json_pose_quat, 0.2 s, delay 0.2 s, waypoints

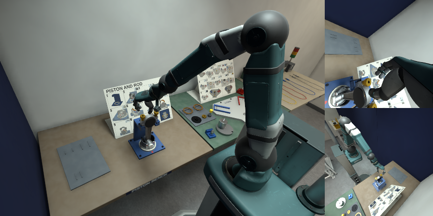R 187 -471 296, -21 -15 -97, 55 -83 1, 41, tips 15 19 124, 23 75 125, 6 75 125. Base. Camera 532 138 856, -47 -64 -61, -84 53 10
{"arm": {"position": [0.187, -0.471, 0.296], "rotation": [0.043, 0.950, 0.284, -0.121], "gripper": 0.041, "thumb": [0.015, 0.019, 0.124], "index": [0.023, 0.075, 0.125], "middle": [0.006, 0.075, 0.125]}, "base": [0.000, 0.000, 0.000]}

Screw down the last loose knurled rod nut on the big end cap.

{"arm": {"position": [0.189, -0.479, 0.288], "rotation": [0.058, 0.928, 0.333, -0.158], "gripper": 0.040, "index": [0.024, 0.075, 0.125], "middle": [0.006, 0.074, 0.125]}}
